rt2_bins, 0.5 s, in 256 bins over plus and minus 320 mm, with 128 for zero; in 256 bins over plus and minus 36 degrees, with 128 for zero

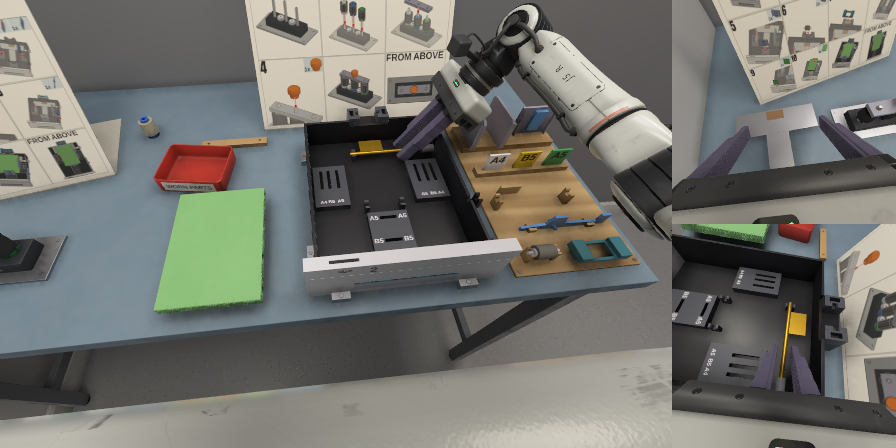R 601 -192 17, -1 57 -82, 100 2 0, 24. L 407 749 80, 60 -4 -80, -3 -100 2, 128. Base. Head -6 56. Camera 141 -7 443, 56 -6 -83, -10 -100 0

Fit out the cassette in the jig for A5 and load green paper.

0 128 128 128 128 128 128 208 125 131 127 131 132 132 0 128 128 128 128 128
